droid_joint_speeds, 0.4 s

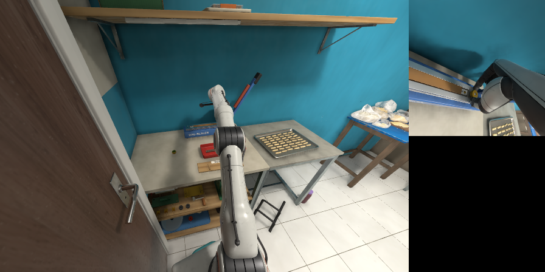R joints 22 50 42 -39 63 -7, 813 -370 900, -13 -24 -96, 87 -49 1, 11, tips 17 42 176, 24 85 177, 9 64 89, -15 61 79, -31 60 72. Torso joints 341. Camera 23 120 1423, 74 -32 -59, -40 -92 0

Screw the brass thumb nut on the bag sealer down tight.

[0.00, 0.00, 0.00, 0.00, 0.00, 0.00, 0.83, 0.005, -0.023, 0.001, -0.003, 0.028, 0.001, 0.000, -0.006, 0.019, -0.001, -0.002, 0.011, 0.000, -0.006, 0.009, 0.000]
